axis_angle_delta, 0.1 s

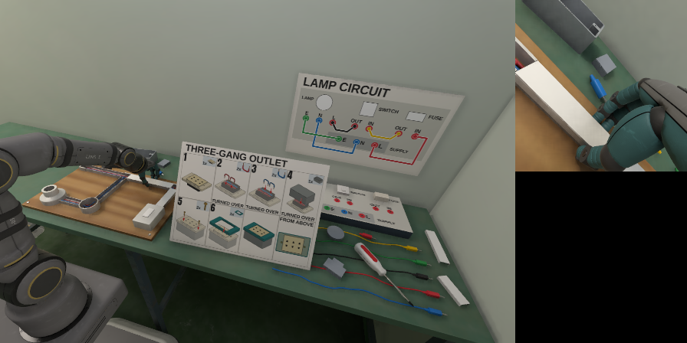R 488 5 27, 4 0 -100, 100 3 4, 27, tips 13 19 104, 17 58 105, 3 58 104. Base. Camera -103 -515 600, 80 15 -58, 24 -97 8

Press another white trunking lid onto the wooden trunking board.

position: 0.0 0.0 1.9; rotation: -0.51 -0.85 0.07 0.1; gripper: 3.6; thumb: 0.0 -0.5 0.0; index: 0.0 0.6 0.0; middle: 0.0 0.6 0.0
base: 0.0 0.0 0.0
